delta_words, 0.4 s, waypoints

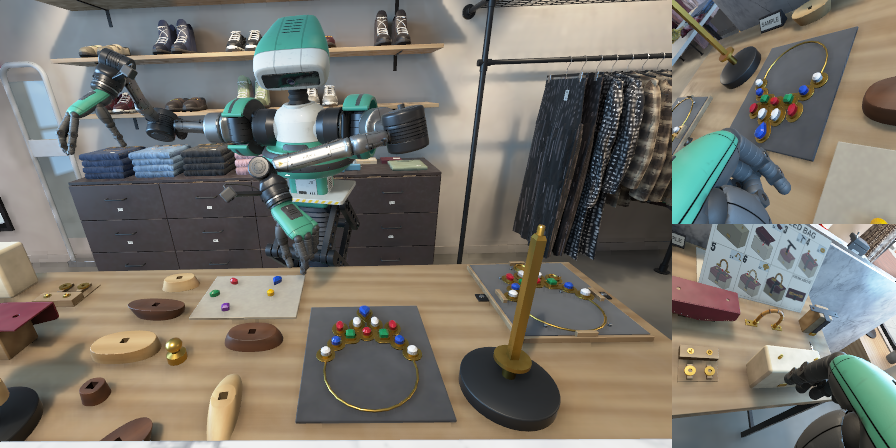R -614 110 844, 0 100 0, -61 0 -79, 96, tips 15 -12 123, 21 106 124, 4 106 125, -13 107 122, -28 104 102. L -98 351 625, 1 100 0, -73 0 69, 17, tips 14 -24 125, 15 -69 125, 7 -43 74, -9 -40 66, -21 -39 59. Base. Camera 421, -1 38 93, 100 3 0

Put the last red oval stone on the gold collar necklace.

R right 0 tipaway 0 L left 151 down 17 away 37 ccw 11 tipleft 1t500499500i500500500m500500500r500500500l500500500
